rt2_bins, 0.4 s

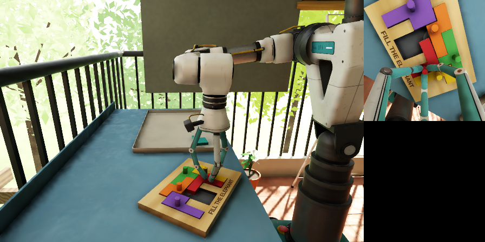R 417 148 35, 1 -1 -100, 19 -98 1, 9, tips 0 -10 199, 10 6 199, -9 5 199. Base. Camera 465 691 386, 5 -94 -33, -100 -5 0

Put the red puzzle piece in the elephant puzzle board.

0 128 128 127 128 128 128 231 128 118 131 142 137 133 113 135 133 128 128 128
